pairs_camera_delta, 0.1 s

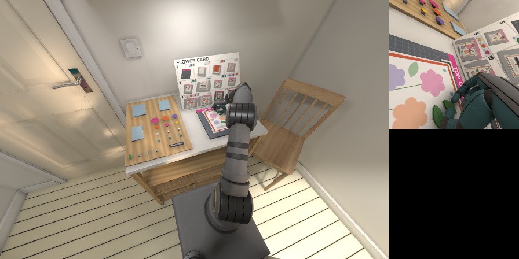R 149 -113 831, 0 64 76, -85 -40 33, 6, tips 14 25 91, 15 50 93, 6 37 57. Base. Head -18 50. Camera 579, 0 -64 -77

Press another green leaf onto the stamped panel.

position x=+0 y=+0 z=+0 grip=+7 thumb thumb_x=+0 thumb_y=-4 thumb_z=+0 index index_x=-1 index_y=+6 index_z=-1 middle middle_x=+0 middle_y=-1 middle_z=+3 | base forward=+0 left=+0 turn_left=+0.0 | head pan=+0.1 tilt=+0.0
